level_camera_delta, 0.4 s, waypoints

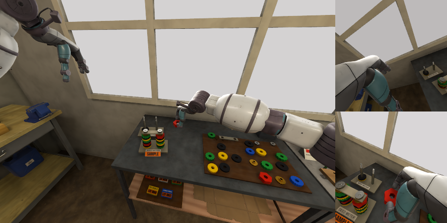R 64 464 628, -29 96 -2, -5 0 100, 28, tips 24 25 135, 24 92 136, 9 55 80. L -399 132 541, 0 100 0, 7 0 -100, 119, tips 22 14 152, 30 -130 154, 6 -130 154. Base. Camera 662, 0 52 86, 100 0 0

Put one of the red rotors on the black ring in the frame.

R372498587501497500485t500511497i501490497m500500500 L500500500500500500500 B500500500
